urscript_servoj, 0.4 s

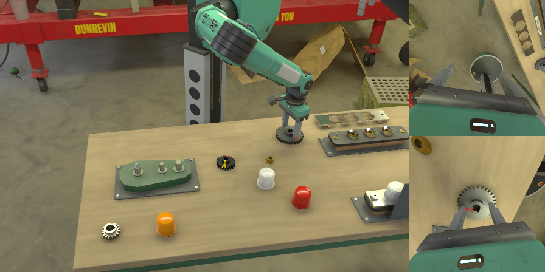R joints -65 137 39 127 -96 53 14, 436 -232 36, 0 0 -100, -90 44 0, 56. L joints 114 56 -87 118 -68 103 -115, 463 256 337, 0 0 -100, 0 -100 0, 110. Torso joints 661. Base. Camera 871 -1332 966, -46 61 -65, 80 60 0
servoj([-1.1417, 2.3865, 0.6795, 2.2186, -1.6765, 0.9216, 0.2398]) # right
rq_move(125) # right
servoj([1.9811, 0.9849, -1.5251, 2.0622, -1.1816, 1.7982, -2.0125]) # left
rq_move(0) # left
set_torso([0.661])
set_base([0.000, 0.000, 0.0000])

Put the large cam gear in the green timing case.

servoj([-1.1506, 2.4006, 0.6611, 2.2109, -1.6942, 0.8975, 0.2531]) # right
set_base([0.000, 0.000, 0.0005])
